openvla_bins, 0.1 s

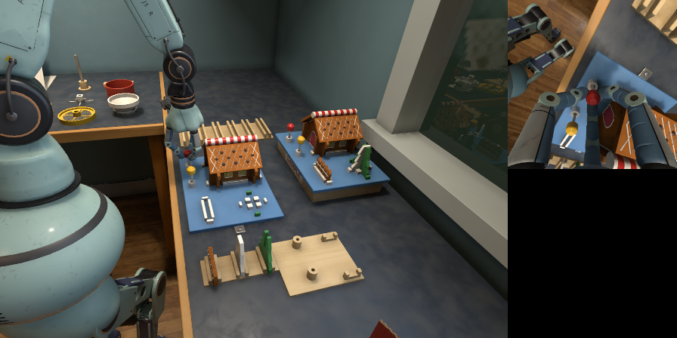R -184 -44 840, -6 79 61, 96 -12 25, 17, tips 0 -16 146, 16 9 146, -13 7 146. Base. Camera 532, 5 -81 -58

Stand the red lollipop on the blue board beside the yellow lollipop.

128 128 128 128 128 128 4 128 126 129 131 130 130 125 130 130 128 128 128
